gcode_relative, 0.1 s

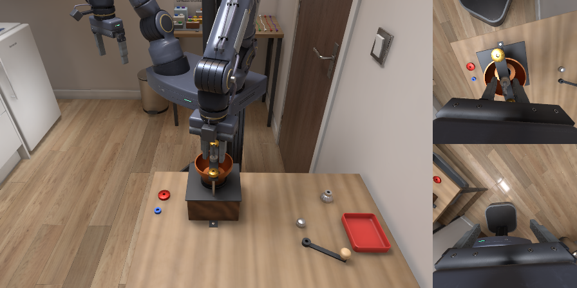R 368 -87 1129, 0 0 -100, 0 -100 0, 110. L 448 401 1000, 0 0 -100, -33 94 0, 34. Base. Camera 924 778 1500, -63 -49 -61, -61 79 0

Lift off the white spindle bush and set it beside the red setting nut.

T2 G91 G1 X-0.4 Y0.1 Z-0.3 A0.0 B0.0 C0.0 S11.9
